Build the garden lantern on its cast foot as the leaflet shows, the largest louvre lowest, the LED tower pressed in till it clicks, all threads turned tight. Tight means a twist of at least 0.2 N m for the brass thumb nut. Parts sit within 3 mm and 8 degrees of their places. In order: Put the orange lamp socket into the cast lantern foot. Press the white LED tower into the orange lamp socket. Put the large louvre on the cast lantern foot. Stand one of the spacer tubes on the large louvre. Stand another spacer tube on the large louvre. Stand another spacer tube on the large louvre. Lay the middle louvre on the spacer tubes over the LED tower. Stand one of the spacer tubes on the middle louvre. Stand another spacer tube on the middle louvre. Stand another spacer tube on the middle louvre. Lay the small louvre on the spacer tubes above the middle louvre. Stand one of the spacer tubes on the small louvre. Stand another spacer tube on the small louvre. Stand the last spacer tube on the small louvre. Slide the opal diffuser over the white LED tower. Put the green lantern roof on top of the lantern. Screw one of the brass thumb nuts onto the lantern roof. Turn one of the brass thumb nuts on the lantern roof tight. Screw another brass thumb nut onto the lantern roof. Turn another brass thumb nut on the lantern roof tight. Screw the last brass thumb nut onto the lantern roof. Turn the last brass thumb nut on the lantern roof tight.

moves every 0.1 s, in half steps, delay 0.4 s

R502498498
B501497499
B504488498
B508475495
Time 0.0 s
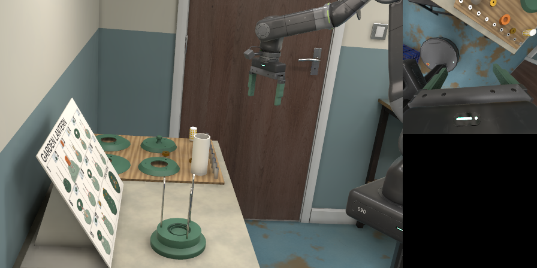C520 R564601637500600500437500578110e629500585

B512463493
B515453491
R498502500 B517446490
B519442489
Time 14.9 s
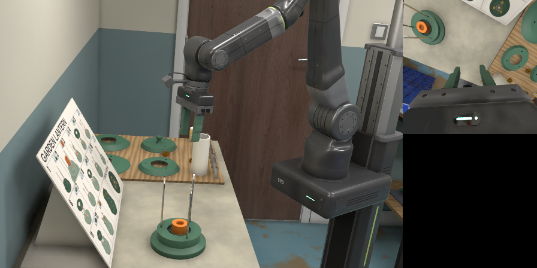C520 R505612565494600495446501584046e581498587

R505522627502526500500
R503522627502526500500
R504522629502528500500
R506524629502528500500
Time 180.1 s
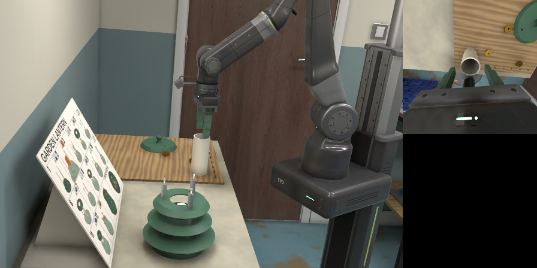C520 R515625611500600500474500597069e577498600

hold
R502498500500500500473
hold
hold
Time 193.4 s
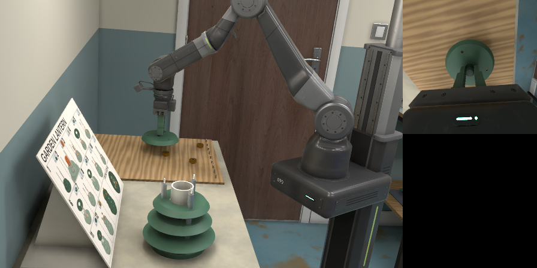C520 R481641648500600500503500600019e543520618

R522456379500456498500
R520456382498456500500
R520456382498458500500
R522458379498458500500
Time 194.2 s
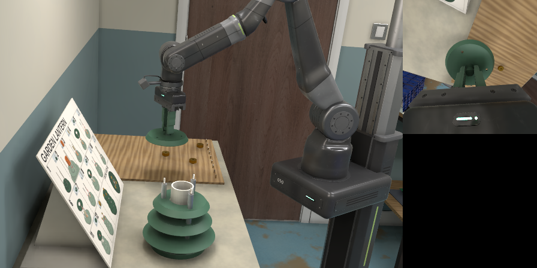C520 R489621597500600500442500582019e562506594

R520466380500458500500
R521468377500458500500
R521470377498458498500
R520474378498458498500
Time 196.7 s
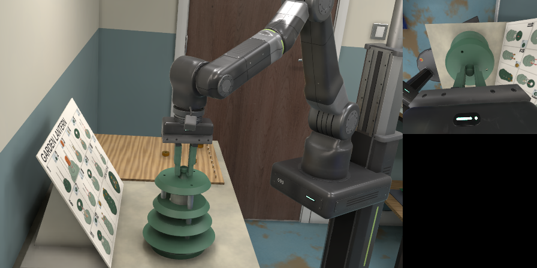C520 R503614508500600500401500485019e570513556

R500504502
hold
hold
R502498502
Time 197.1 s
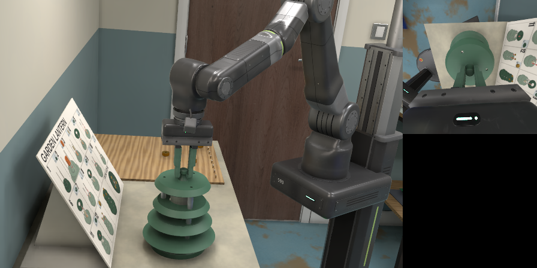C520 R503616508500600500401500485019e570513556

hold
hold
R502508502
R502520502500500500513
R500516502
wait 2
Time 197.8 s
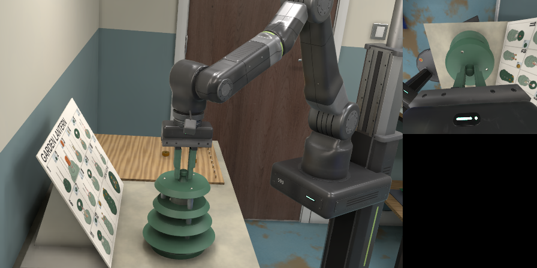C520 R503616508500600500401500485019e569514556

hold
hold
R502472502
R501448508498502500500
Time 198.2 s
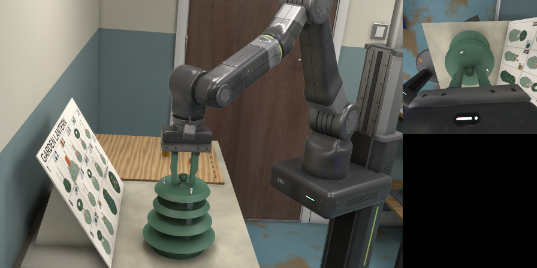C520 R503619508500600500401500485032e569515555

R504456540498508500500
R506484578500516500500
R507508608500522500500
R507520622500526500503
R510528628500528500500
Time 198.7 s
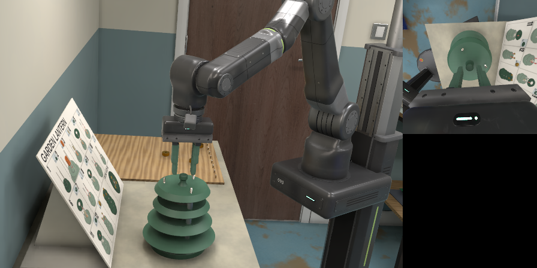C520 R503612510500600500401500486032e570513557

R509534626502526500505
R509538624502526500500
R509540624500528500507
R509540624500528500500
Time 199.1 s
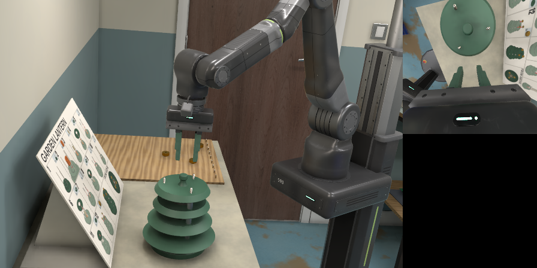C520 R504615533500600499400500504032e573506568

R509542624502526500500
R509542624502526500500
R509542622502526502500
R509544622502526502500
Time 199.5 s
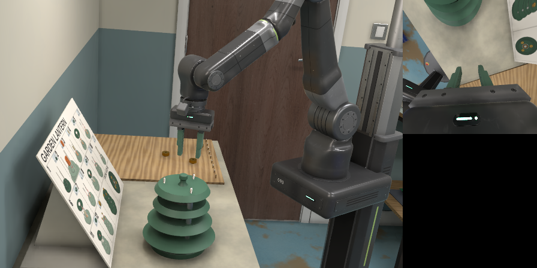C520 R506624560500600499403500524039e572503578

R509546622502526500500
R509546622500528500500
R509544622500528500500
R508544620502526500500
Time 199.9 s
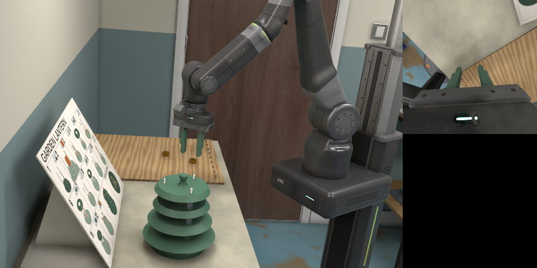C520 R507633587500600499410500543039e568503588

R507544612502524500500
R505542582502518502500
R504536550502512502500
R501520522
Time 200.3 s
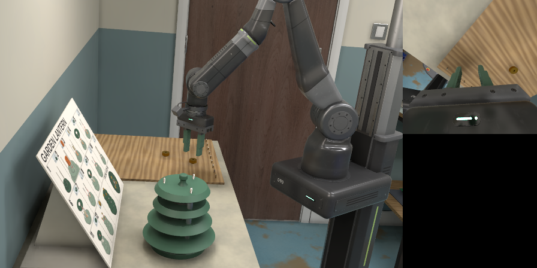C520 R509643614500600499420501561039e559507599

hold
hold
hold
hold
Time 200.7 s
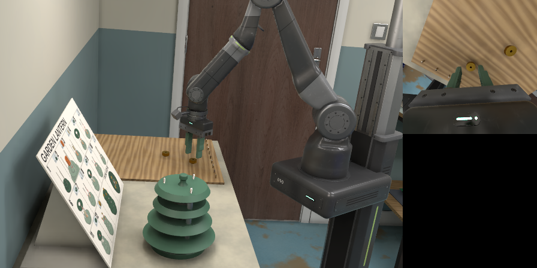C520 R510652629500600499429501570039e551512609

hold
R503498495
hold
hold
hold
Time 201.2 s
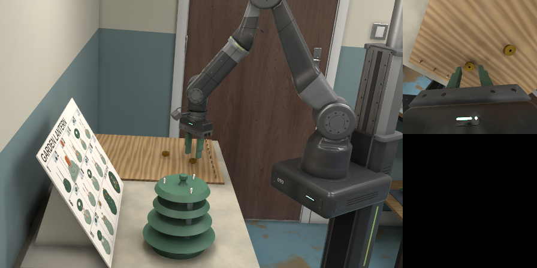C520 R510652630500600500428500570039e550513609

R502514500
R502528500
R502530500
R502524500
R502512498
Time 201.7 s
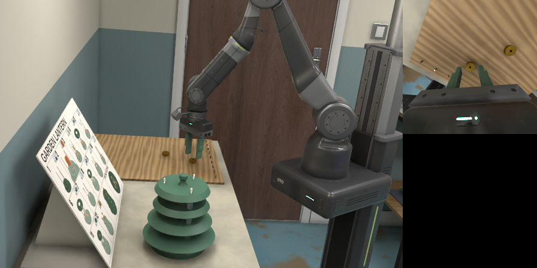C520 R510652629500600500428500570039e551512609

hold
hold
R502500500500500500476
hold
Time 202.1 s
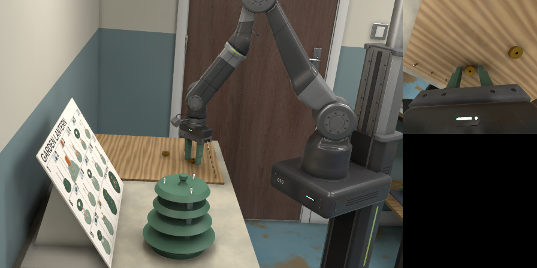C520 R510658629500600500428500570039e546516610

hold
hold
hold
hold
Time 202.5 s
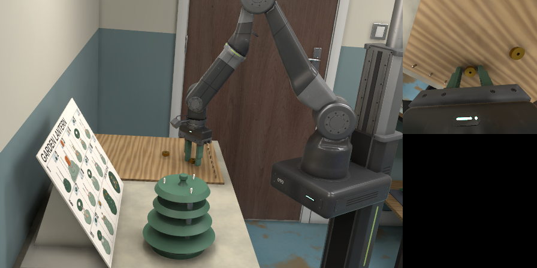C520 R510658629500600500428500570039e545516610

R502498500
hold
hold
R500470490500488500500
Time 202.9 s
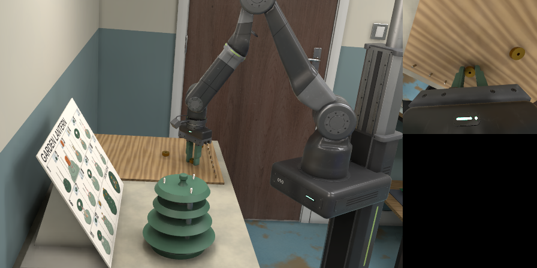C520 R510659629500600500428500570024e545517610

R498442474500472500500
R495432444500452500500
R491438416500436500500
R486444399500428500500
R486450395500426500500
R486454395498426500500
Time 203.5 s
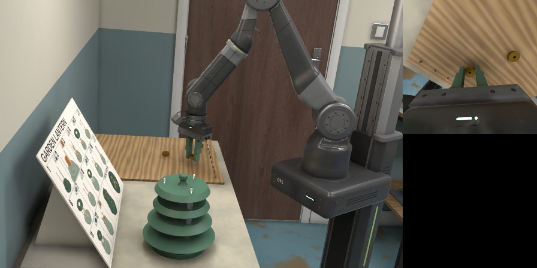C520 R509653627500600500422500562024e550513608

R485456393498428500500
R485456393498428500500
R485458393498426500500
R485460393498426500500
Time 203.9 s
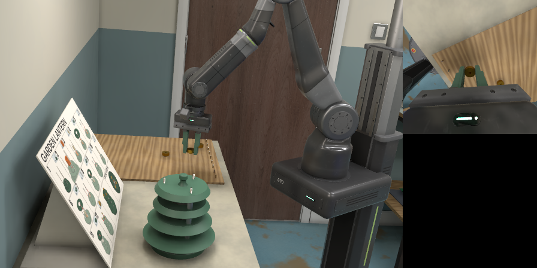C520 R507640606500600501401500515024e560507596

R485460391500428500500
R485460391500428500500
R485462391498428500500
R485464391498428500500
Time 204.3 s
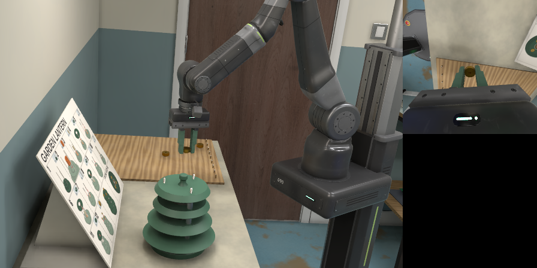C520 R503631583500600500408500461024e566504587

R485466391498426500500
R485466391498426500500
R485468391500428500500
R485472391500428500500
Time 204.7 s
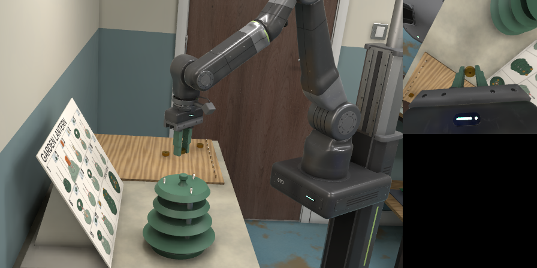C520 R500623559500600501442500418024e569505578

R485476389498428500500
R486484395498432500500
R487496405500438500500
R492514436500458500500
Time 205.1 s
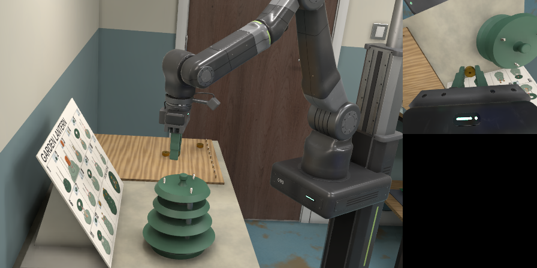C520 R496615535500600501494501400024e568508569

R498528472498478500500
R499520496
R500506502498498500500
hold
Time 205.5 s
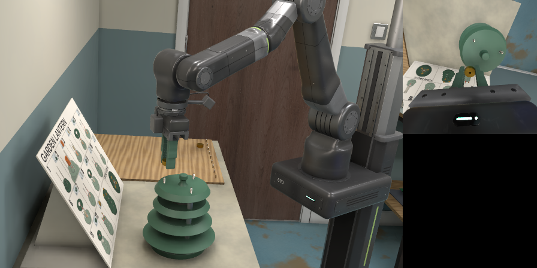C520 R493612512500600501544501410024e565516557

hold
hold
hold
R501498504
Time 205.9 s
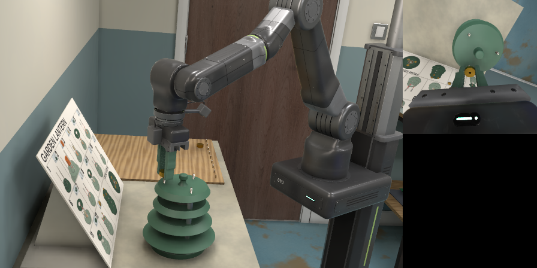C520 R492616508500600500553500415024e563518554

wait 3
R502502502
R502506502
R502508502
R502506502
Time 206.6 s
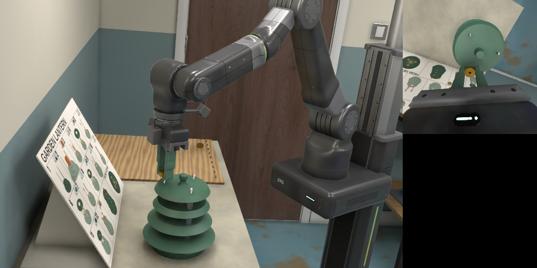C520 R492617509500600500553500415024e563518554

R502506502
hold
hold
hold
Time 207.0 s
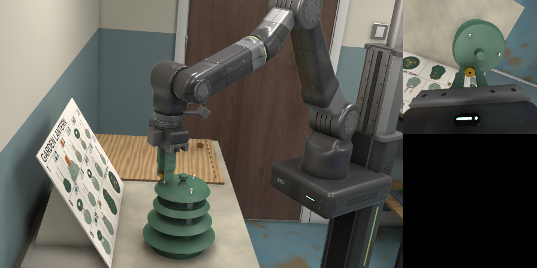C520 R492618509500600500553500415024e563518554

R500502502
R500506502
R500506502
R502504500500508500500
R502502500500548500500
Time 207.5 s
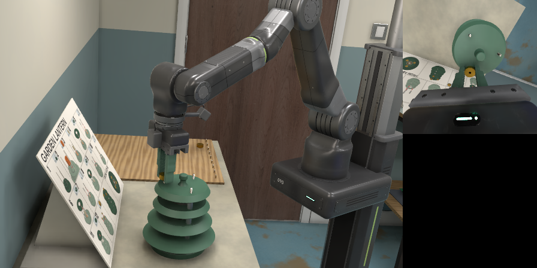C520 R492619509500600500553500415024e563519554

R502502500500588500500
R502500502500608500500
R502500502500612500490
R502500502500612500500
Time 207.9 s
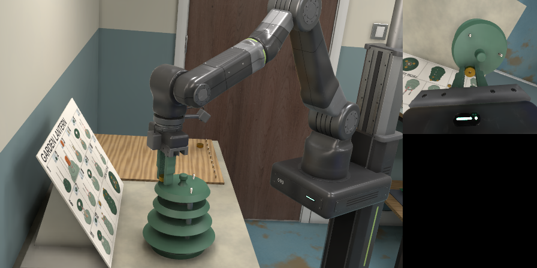C520 R492620509500600500551500414023e562519553

R502500502500610500500
R502500502500610500500
R502500502500612500500
R502500502500612500500
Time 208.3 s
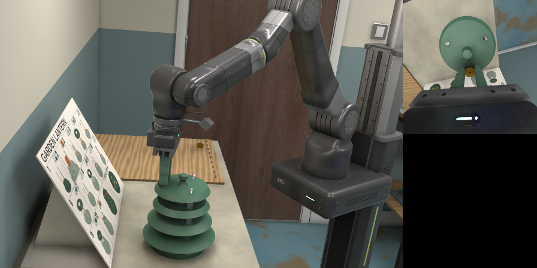C520 R492620509500600500480500402022e562519553

R503500504500612500500
R503500504500612500500
R503500504500612500500
R505500503500610500500
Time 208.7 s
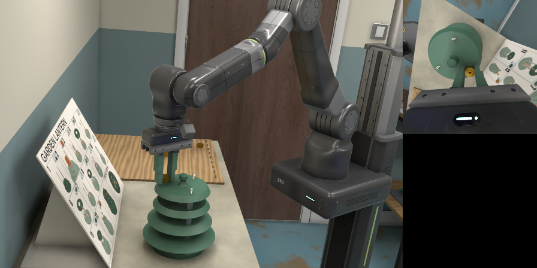C520 R492620508500600500414500449022e562519553

R505500503500610500500
R505500503500612500500
R505500503500612500500
R505500503500612500500
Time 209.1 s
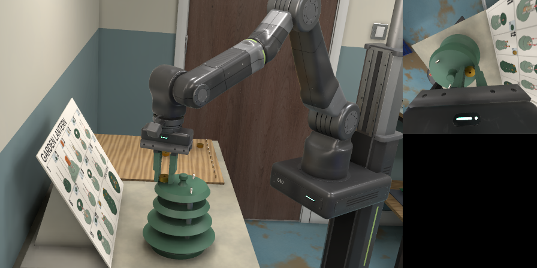C520 R492620508500600500405500530022e562519553

R505500503500612500500
R504500501500610500500
R504500501500610500500
R504500501500612500500
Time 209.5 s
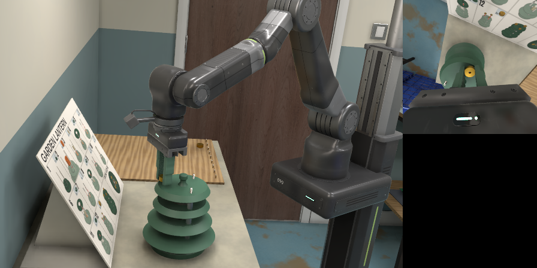C520 R492620509500600500459500591022e562519553

R504500501500612500500
R504500501500612500500
R504500501500612500500
R504500499500610500500
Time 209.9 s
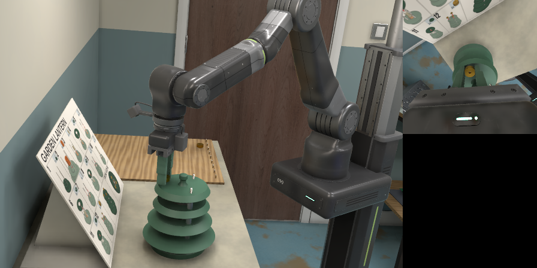C520 R492620509500600500540500592022e562519553

R504500499500610500510
R504500499500612500509
R504500499500596500500
R504500499500518500500
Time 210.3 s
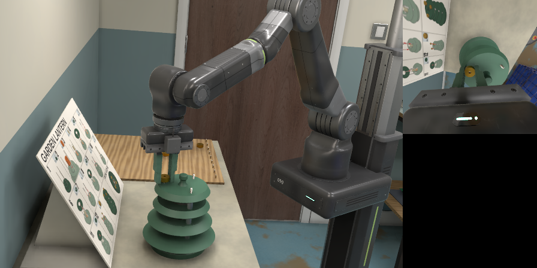C520 R492620509500600500595500531022e562519553

R502498502498436500500
R500496502498396500500
R500498502500388500500
R500500502500388500500
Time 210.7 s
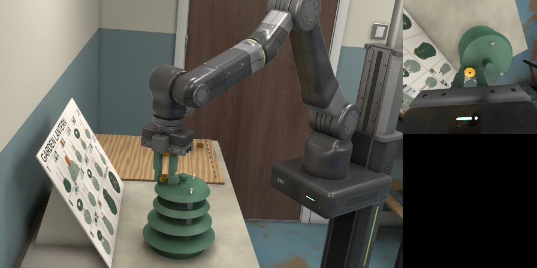C520 R492620509500600500589500455032e562519553

R502498502500388500500
R502498502500390500500
R502498502500390500500
R500498502500388500500
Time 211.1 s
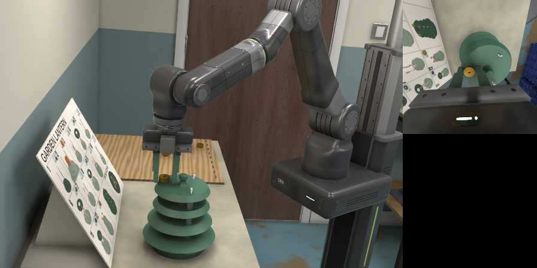C520 R492620509500600500599500516031e562519553

R500498502500388500500
R500498502500390500500
R502498502500390500500
R502498502500388500500
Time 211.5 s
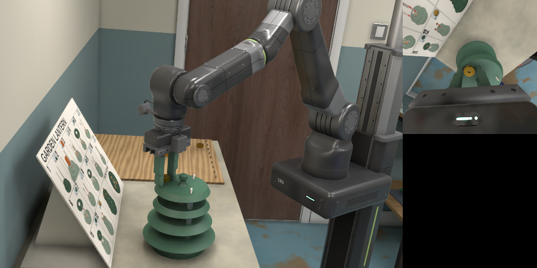C520 R492620509500600500554500584031e562519553

R502500502500388500500
R500500500500388500500
R500498502500388500500
R502498502500390500500
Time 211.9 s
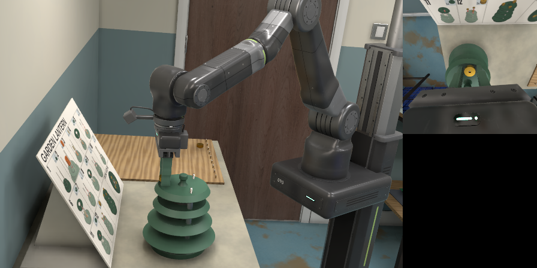C520 R492620509500600500474500597031e562519553

R502498502500390500500
R502498502500388500500
R500498502500388500500
R500498502500390500500
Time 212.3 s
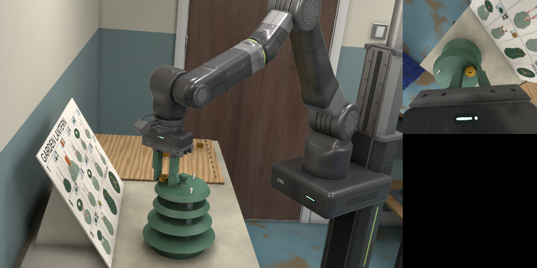C520 R492620509500600500411500545031e562519553

R500500502500390500500
R502498502500388500500
R502498500500388500500
R502498500498390500500
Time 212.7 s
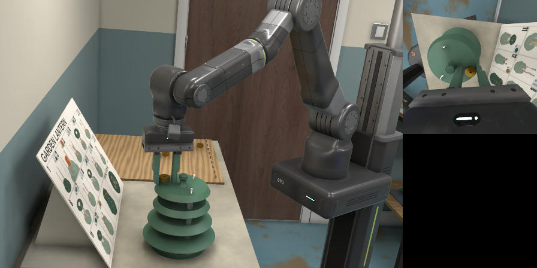C520 R492620509500600500407500464031e562519553

R500500502498390500500
R501498504500388500500
R502498502500396500500
R502498500500436500500
